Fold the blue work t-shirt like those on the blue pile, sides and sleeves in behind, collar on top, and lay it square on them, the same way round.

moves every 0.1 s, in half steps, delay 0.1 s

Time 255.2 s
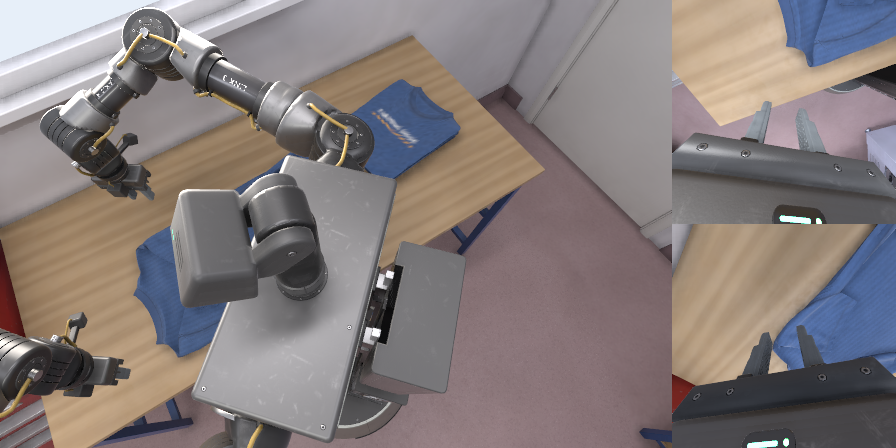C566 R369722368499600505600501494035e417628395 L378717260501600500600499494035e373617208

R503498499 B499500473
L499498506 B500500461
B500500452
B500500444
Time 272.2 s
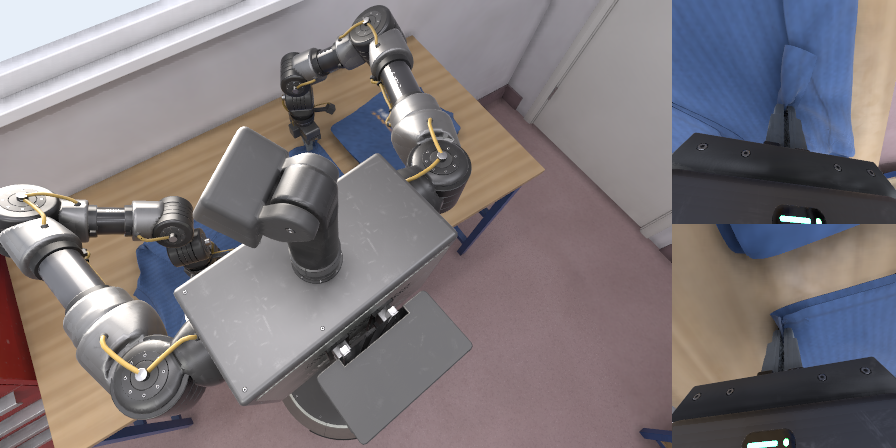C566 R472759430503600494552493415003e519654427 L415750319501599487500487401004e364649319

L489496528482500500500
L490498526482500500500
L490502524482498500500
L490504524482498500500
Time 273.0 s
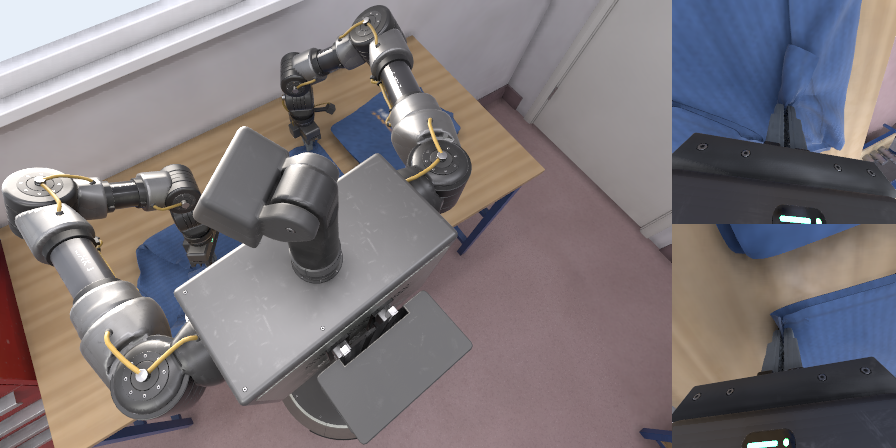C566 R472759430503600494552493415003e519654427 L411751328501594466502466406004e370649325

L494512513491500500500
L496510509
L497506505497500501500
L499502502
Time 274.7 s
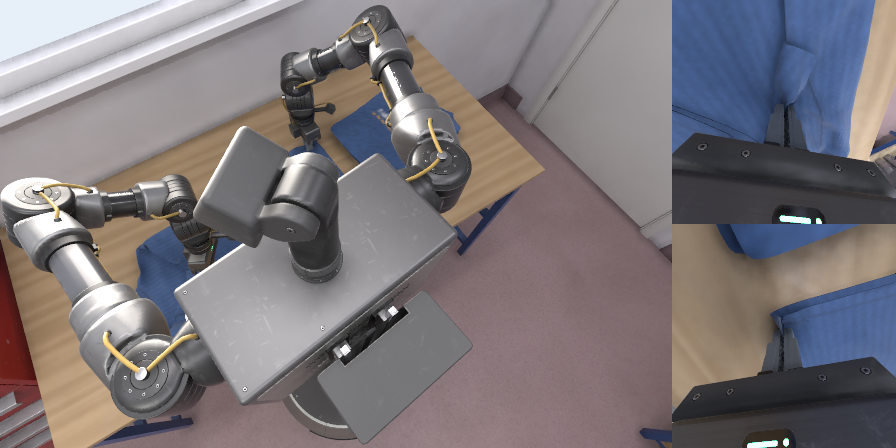C566 R472759430503600494552493415003e519654427 L411755325502596473504473404004e366652321

L503500495504500500505
L501500498
hold
hold
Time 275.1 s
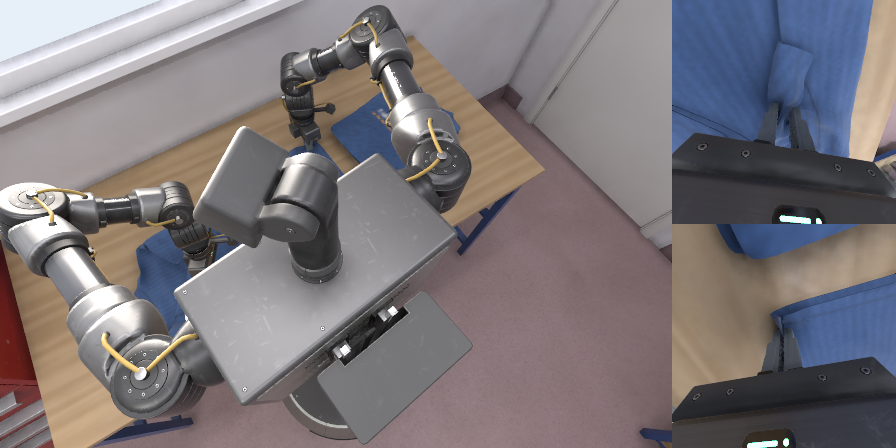C566 R472759430503600494552493415003e519654427 L411755323502597477504477403007e365652320

hold
L499500502500500500509
hold
L499498502500500500519
L499496502
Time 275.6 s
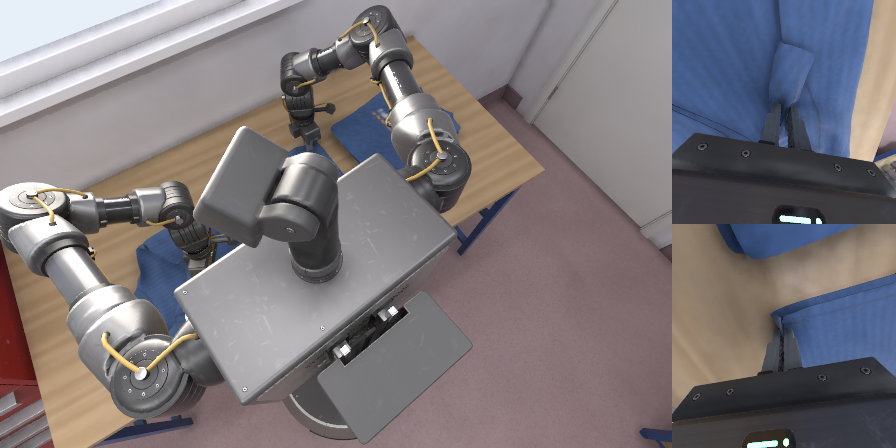C566 R472759430503600494552493415003e519654427 L411755323502597477504477403026e365652320

L498492504500500500503
L497484505502498501500
L499476506504496502500
L500470509504496502500
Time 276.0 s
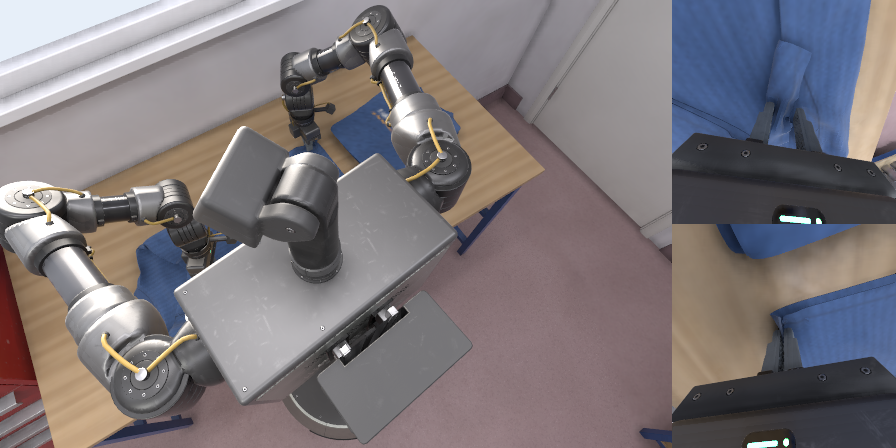C566 R472759430503600494552493415003e519654427 L411752324502598478505478403029e364649319

L498468513504496500504
L497470516504494500500e497466496
L494476517506494501500
L490480520507492503500
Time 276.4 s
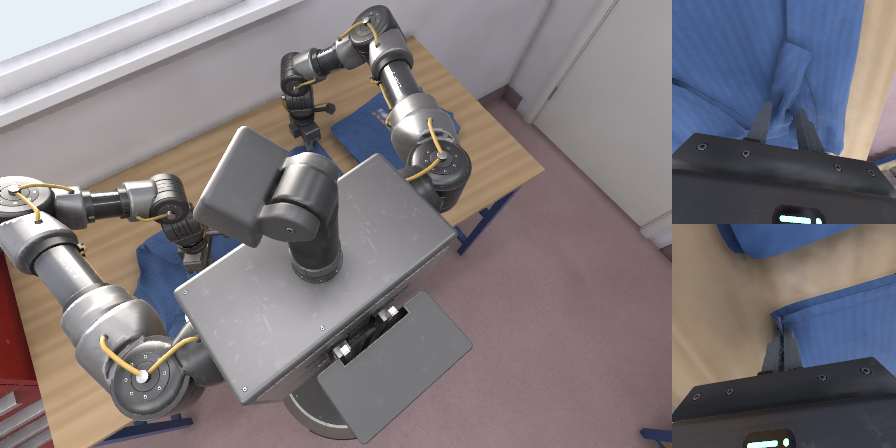C566 R472759430503600494552493415003e519654427 L410747326502598481508481402033e363645319

L488484525507490503500
L483486530508490502500
L482488533510490503500
L479490534510490503500
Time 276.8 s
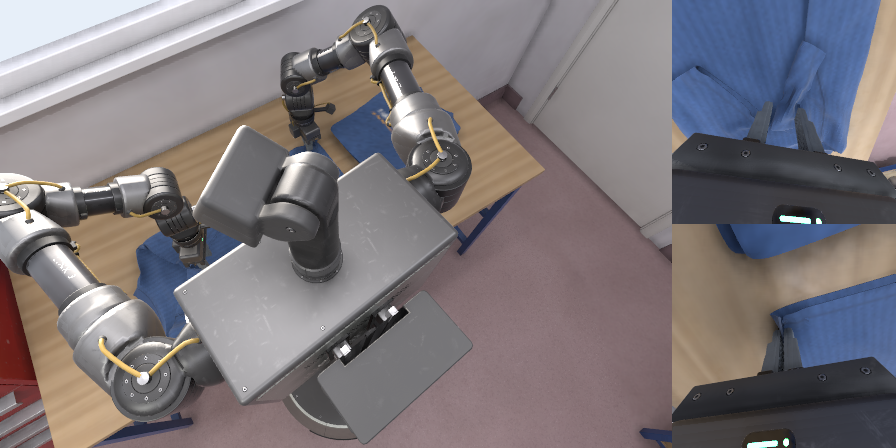C566 R472759430503600494552493415003e519654427 L407744332501599487516487402033e362641317

L481492535510490503500
L479494534508490502500
L480496532508492502500
L479500530506492501500
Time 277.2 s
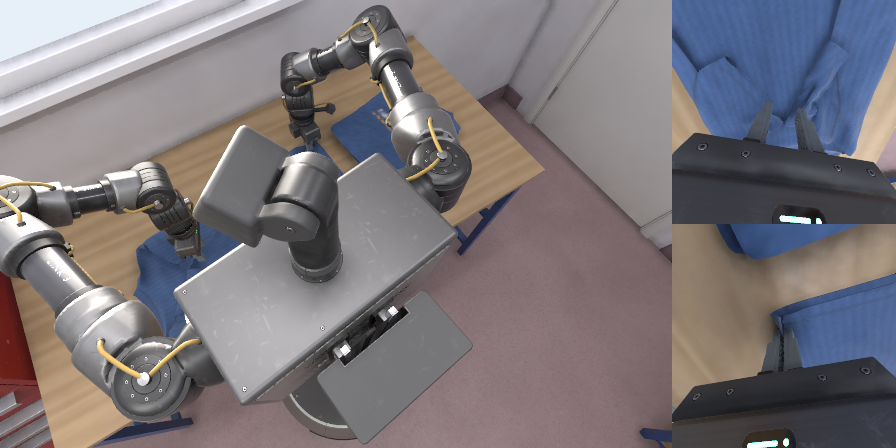C566 R472759430503600494552493415003e519654427 L404742337500600492522493403033e361640316

L480504528506494501500
L481508526506494501500
L480510523506494501500
L478510523504494500500
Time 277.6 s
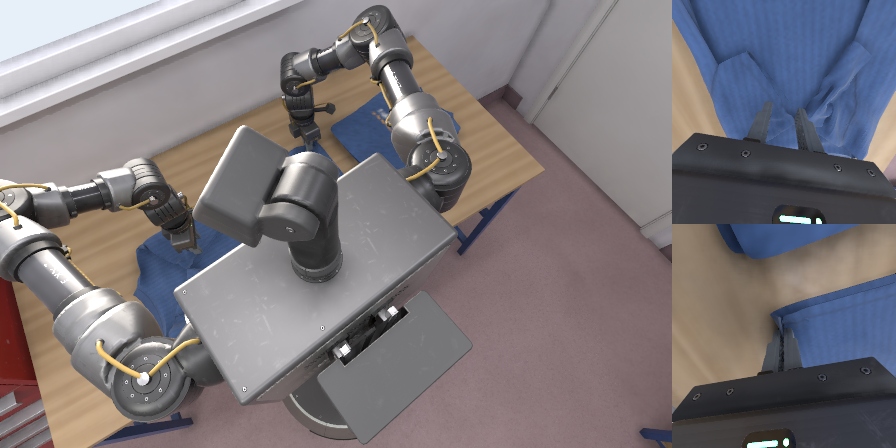C566 R472759430503600494552493415003e519654427 L400743343500600497526497404033e360640314

L479512521504494500500
L483510516
L490508511502498501500
L495504506502498501500
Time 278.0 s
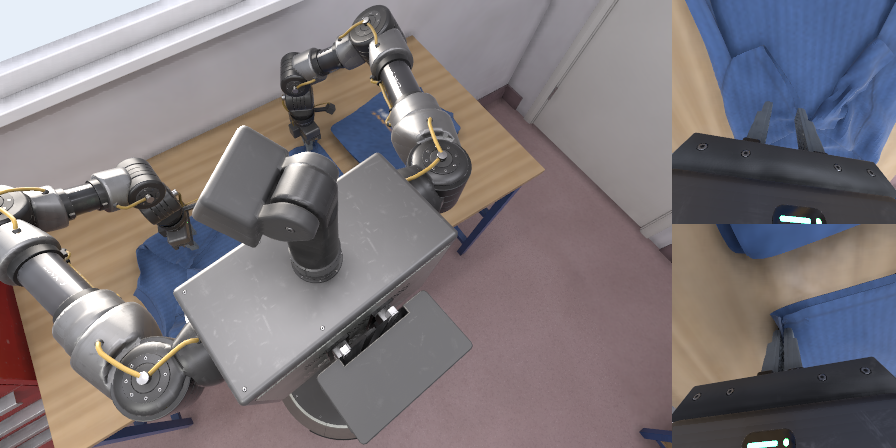C566 R472759430503600494552493415003e519654427 L396745346500600499529499404033e359642313

hold
hold
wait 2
L499504502
L498508504500498500500
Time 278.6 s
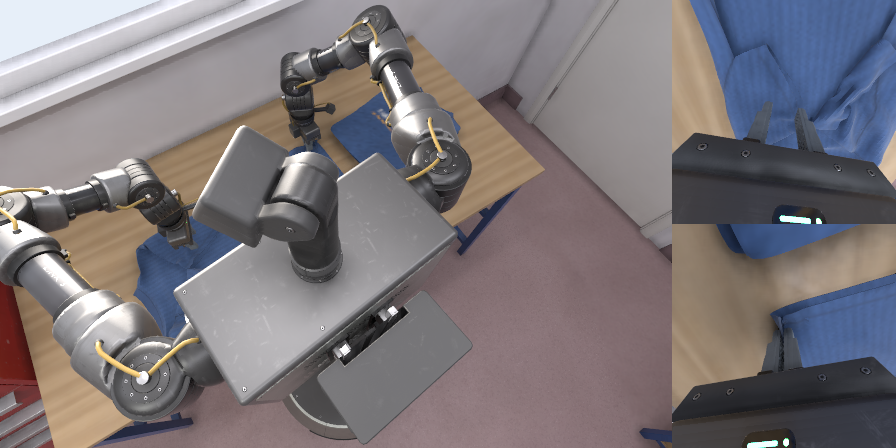C566 R472759430503600494552493415003e519654427 L396745347500600500530500405033e359642313

L497516505
L497520507500496500500
L496524505500494500500
L496526505500494500500
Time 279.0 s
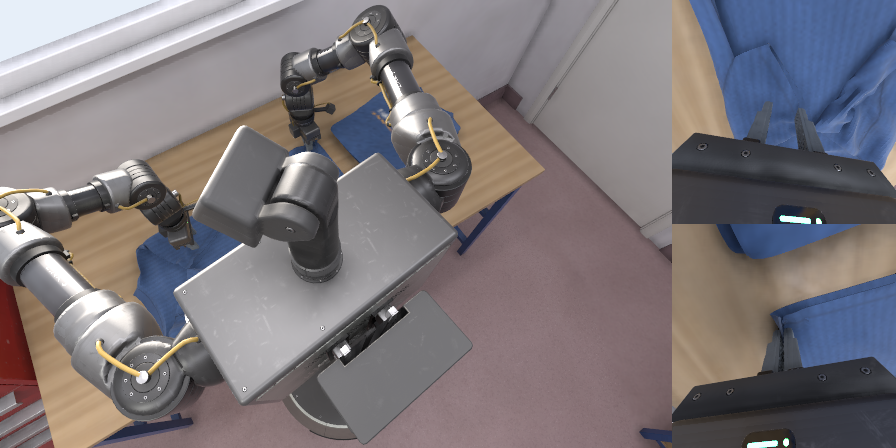C566 R472759430503600494552493415003e519654427 L395748347500600500532500405033e359645313

L496526505500494500500
L497524505
L498524504
L499524502500498500500
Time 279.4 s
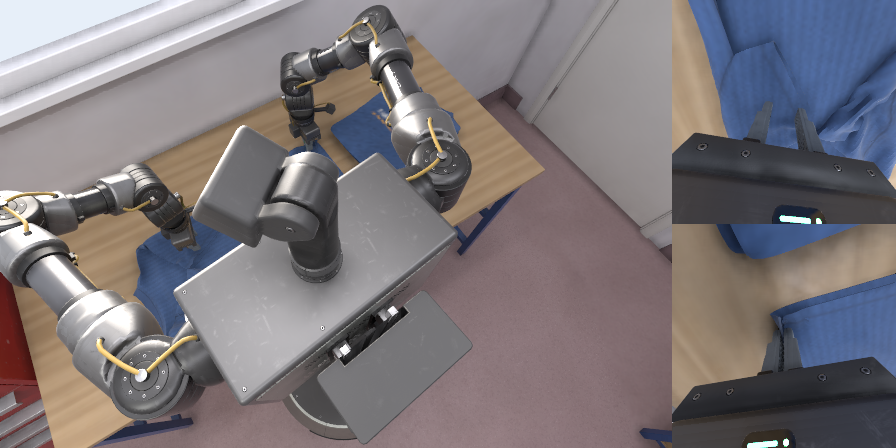C566 R472759430503600494552493415003e519654427 L395753348500600500535500406033e359648313

L497520501
L497514501500498500500
hold
hold
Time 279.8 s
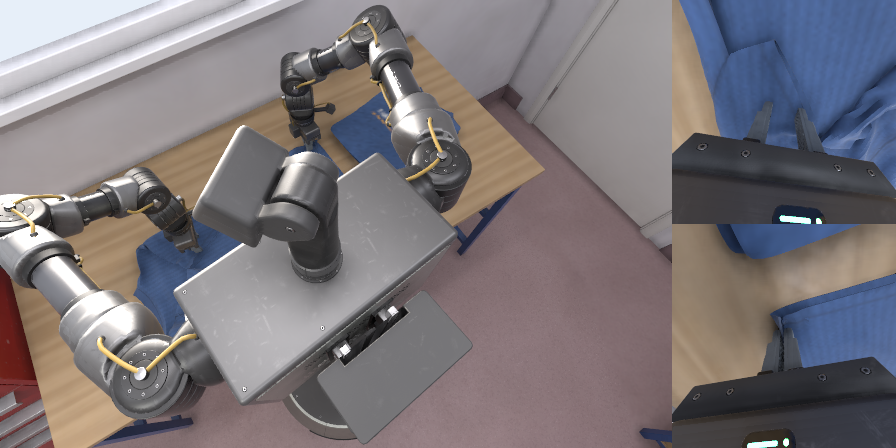C566 R472759430503600494552493415003e519654427 L394757348500600500536500407033e359651314

hold
L500502500
L500504500
L500506500
L499506502
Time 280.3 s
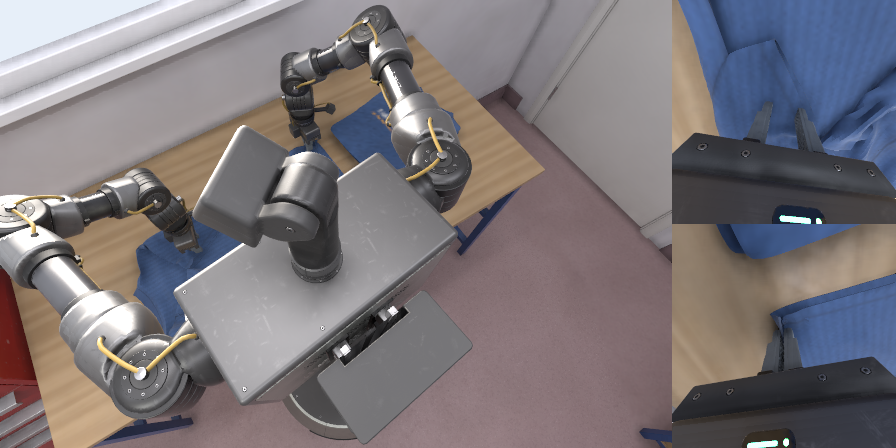C566 R472759430503600494552493415003e519654427 L394757348500600500536500407033e359652314

L501506503
L501506503
L499506502
L500506500
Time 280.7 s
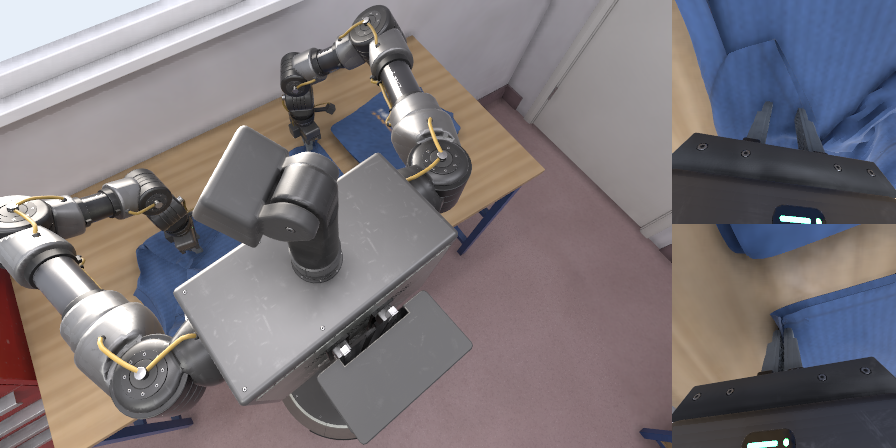C566 R472759430503600494552493415003e519654427 L394758348500600500536500407033e360652314

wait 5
L499506502
hold
hold
L500506500500500500497
hold
hold
hold
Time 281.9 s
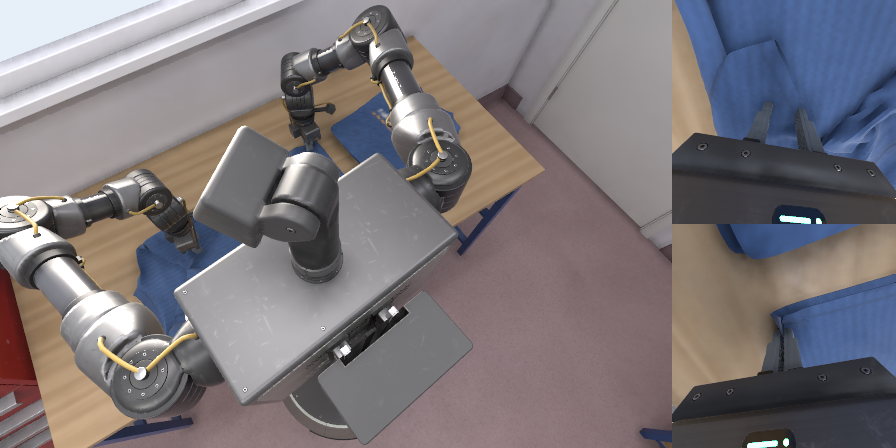C566 R472759430503600494552493415003e519654427 L394758348500600500536500407032e360652314

L499506502500500500497
hold
L500506500498500499497
hold
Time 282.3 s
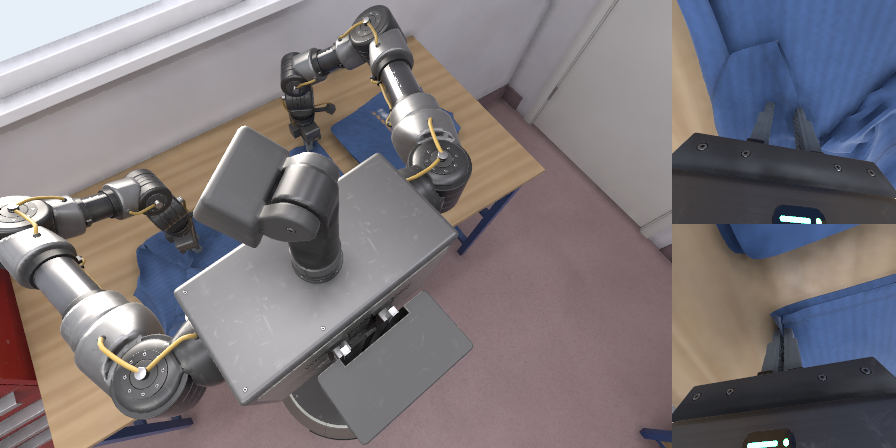C566 R472759430503600494552493415003e519654427 L394758348500600500536500407028e360652314

L500506500500500500496
hold
L500506500500500500497
hold
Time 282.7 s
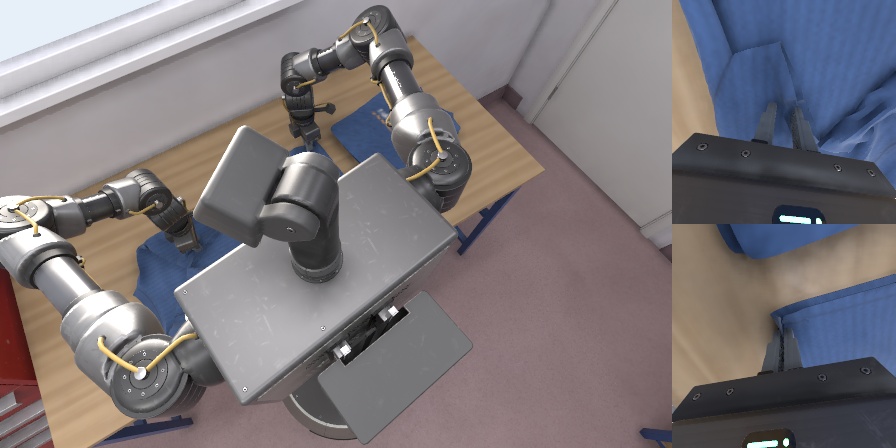C566 R472759430503600494552493415003e519654427 L394758348500600500536500407020e360652314

L500506500500500500496
hold
L500506500498500499497
hold
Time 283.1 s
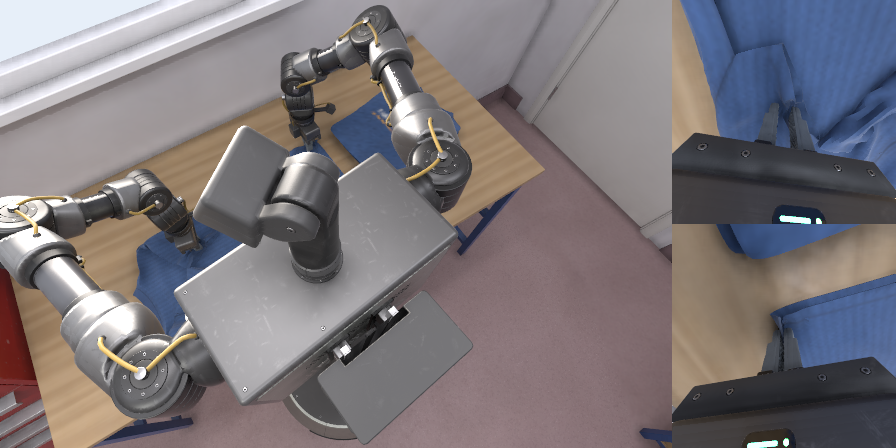C566 R472759430503600494552493415003e519654427 L394758348500600500536500407014e360652314

L500506500500500500493
L500506500500500500493
L500506500500500500495
hold
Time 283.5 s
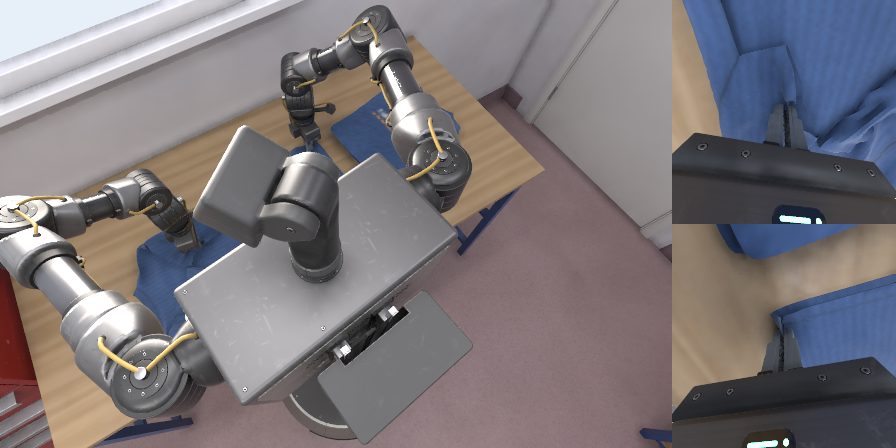C566 R472759430503600494552493415003e519654427 L394758348500600500536500407002e360652314

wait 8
R502504501 L500504500
R502500501 L500500500
R502494501502502501500 L501494498
R502488501 L501490498
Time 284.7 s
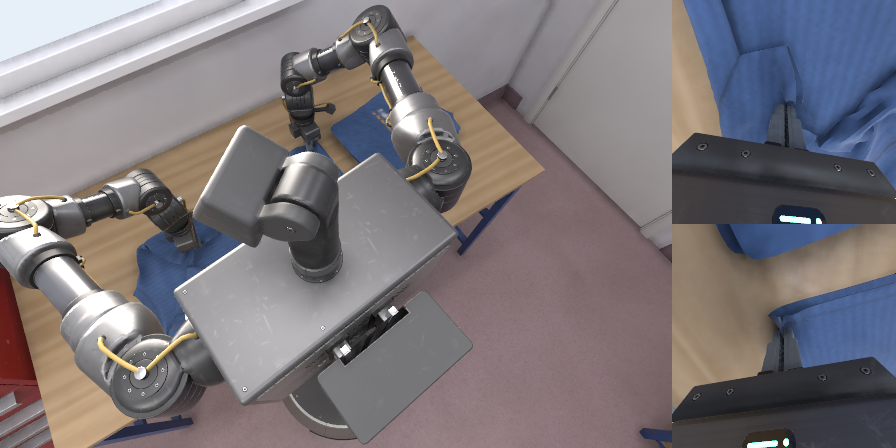C566 R472759430503600494552493415003e519654427 L394758348500600500536500407002e360652314

R502478496504500502500 L502482496502500501500
R501474494505500503500 L503478495
R502470492505500503500 L503474493504500502500
R503468490505500503500 L506474492
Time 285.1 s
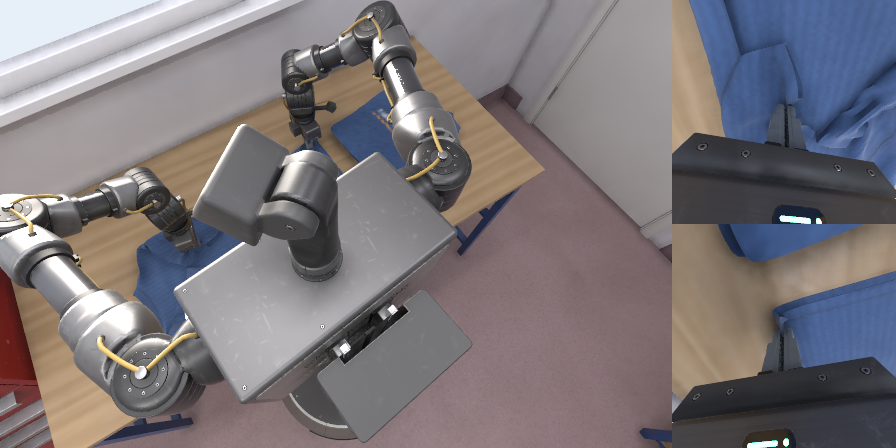C566 R472755430502600496552496414003e521651428 L395755348500600501536501407002e359650313

R504468487505500503500 L507476490504498502500
R506468483507500503500 L508476488
R513470477508502506500 L510478485504498502500
R516470472510502507500 L511480481504498502500
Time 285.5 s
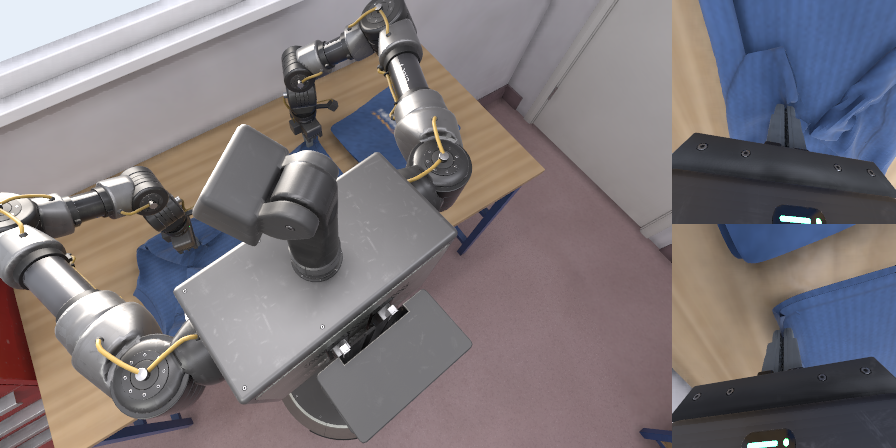C566 R473749428500600500552500414003e525647429 L396750346499600503537503407002e358647312

R519474465512500508500 L513482477504498502500
R521474461513500506500 L515484478503498504500
R524478456511500505500 L516486477
R525484457510500507500e515488501 L514490476504498502500
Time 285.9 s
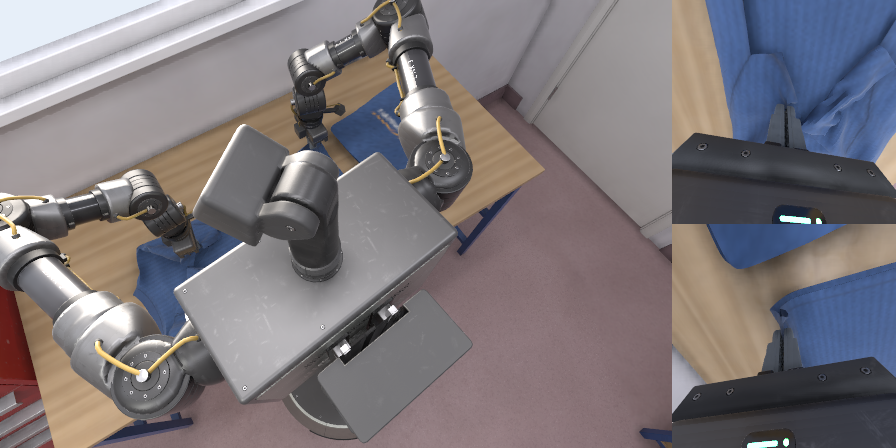C566 R477743420495599509551511415003e532644429 L399746342497600506538506408002e357644311

R524490460510500507500 L514494476504496502500
R523496462510500507500 L514498476504496502500
R522504464511500505500 L514500476504498502500
R525512463511500505500 L514500476504498502500
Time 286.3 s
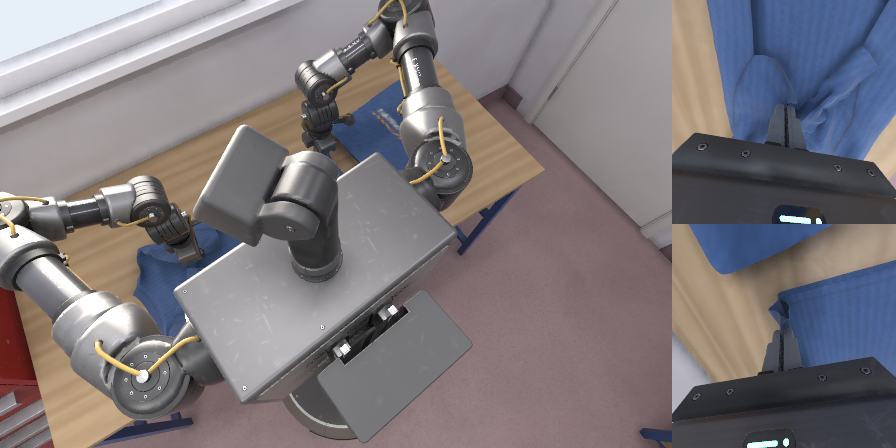C566 R482741413490598516550519416003e533643429 L401745337495600508540509409002e357644311

R526516466511500505500 L515502474504496502500
R526518466510500507500 L515502474
R524520469510498507500 L514504476504498502500
R523522471511498505500 L512504479504498502500
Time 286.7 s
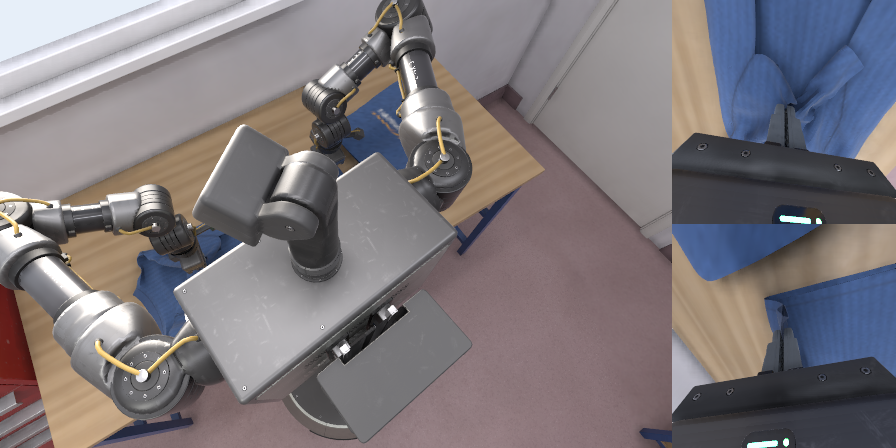C566 R486744406486596523549527417003e532648429 L404745332494599510541511410002e358645311

R519524476511500505500 L512506479504498502500
R518526477511500505500 L511508481504498502500
R513528482508500506500 L511510483504498502500
R514528485509500504500 L510512485504498502500
